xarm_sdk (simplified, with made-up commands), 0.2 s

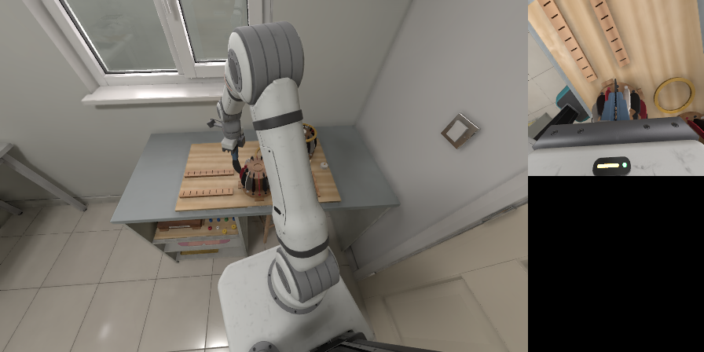R 569 42 177, 2 3 -100, 80 -60 0, 2. Base. Head -20 52. Camera -6 123 761, 58 -22 -78, -35 -94 0
arm.set_servo_cartesian([569.4, 41.7, 177.5, -179.8, -1.8, 52.9])
arm.set_gripper_position(15)
base.move(0.0, 0.0, 0.0)
head.move(-20.3, 51.7)

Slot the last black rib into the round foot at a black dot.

arm.set_servo_cartesian([559.3, 28.5, 173.3, -179.8, -1.5, 52.2])
arm.set_gripper_position(0)
